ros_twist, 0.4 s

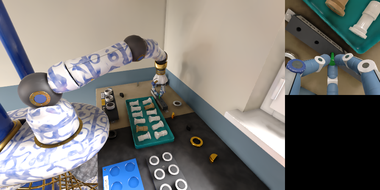R 534 386 849, 1 0 -100, -32 95 0, 7, tips 0 -13 146, 10 6 146, -8 5 146. Base. Camera 323 -418 1354, 10 84 -53, 99 -13 -3

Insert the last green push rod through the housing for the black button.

twist: {linear: {x: -0.043, y: -0.015, z: 0.181}, angular: {x: 0.00, y: 0.00, z: 0.00}}
gripper: {position: 0.000}
thumb: {thumb_x: 0.000, thumb_y: 0.000, thumb_z: 0.000}
index: {index_x: 0.000, index_y: 0.000, index_z: 0.000}
middle: {middle_x: 0.000, middle_y: 0.000, middle_z: 0.000}
cmd_vel: {linear: {x: 0.000, y: 0.000}, angular: {z: 0.000}}
